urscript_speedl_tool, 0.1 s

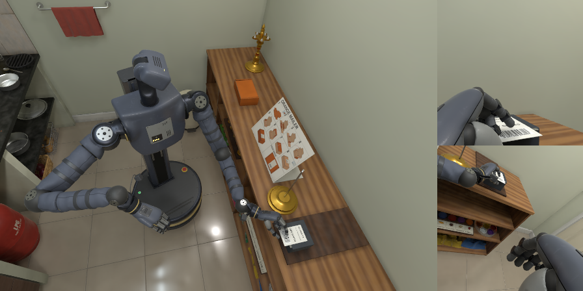R -184 984 328, 10 99 -3, 94 -11 -31, 65, tips 15 6 124, 21 87 126, 4 87 125, -12 88 122, -27 90 109. L 372 1094 314, 54 44 -72, -75 64 -17, 16, tips 15 -25 125, 16 -69 126, 6 -43 74, -10 -40 67, -22 -39 60. Base. Camera 1186, 6 80 60, 100 -7 0

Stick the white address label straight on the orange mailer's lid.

speedl(in_tool([0.000, 0.000, 0.000, 0.00, 0.00, 0.00]), a=5) # right
rq_move(81) # right
set_thumb([0.000, 0.000, 0.000]) # right
set_index([0.000, 0.000, 0.000]) # right
set_middle([0.000, 0.000, 0.000]) # right
set_ring([0.000, 0.000, 0.000]) # right
set_little([0.000, 0.000, 0.000]) # right
speedl(in_tool([-0.002, -0.008, 0.010, 0.00, 0.00, 0.00]), a=5) # left
rq_move(212) # left
set_thumb([0.000, 0.000, 0.000]) # left
set_index([0.000, 0.000, 0.000]) # left
set_middle([0.000, 0.000, 0.000]) # left
set_ring([0.000, 0.000, 0.000]) # left
set_little([0.000, 0.000, 0.000]) # left
set_base([0.000, 0.000, 0.00])
